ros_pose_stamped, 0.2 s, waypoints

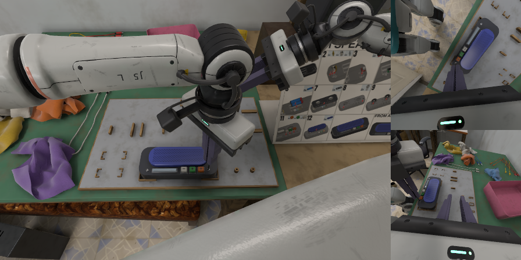R 454 -221 186, 31 71 -63, 93 -38 3, 26. L 320 -132 117, 0 0 -100, 94 35 0, 2. Base. Head -21 54. Camera 138 -26 512, 55 -21 -81, -35 -94 0
right_pose: {position: {x: 0.4540, y: -0.2215, z: 0.1861}, orientation: {x: -0.745, y: -0.510, z: -0.366, w: 0.227}}
right_gripper: {position: 0.0261}
left_pose: {position: {x: 0.3203, y: -0.1317, z: 0.1173}, orientation: {x: 0.570, y: 0.822, z: -0.002, w: 0.000}}
left_gripper: {position: 0.0022}
base: {forward: 0.0000, left: 0.0000, turn_left: 0.000}
head: {pan: -0.360, tilt: 0.944}

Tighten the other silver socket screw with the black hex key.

right_pose: {position: {x: 0.4541, y: -0.2215, z: 0.1860}, orientation: {x: -0.746, y: -0.511, z: -0.362, w: 0.228}}
left_pose: {position: {x: 0.3203, y: -0.1317, z: 0.1173}, orientation: {x: 0.591, y: 0.807, z: -0.002, w: 0.000}}
left_gripper: {position: 0.0000}
base: {forward: 0.0000, left: 0.0000, turn_left: -0.001}
head: {pan: -0.373, tilt: 0.938}
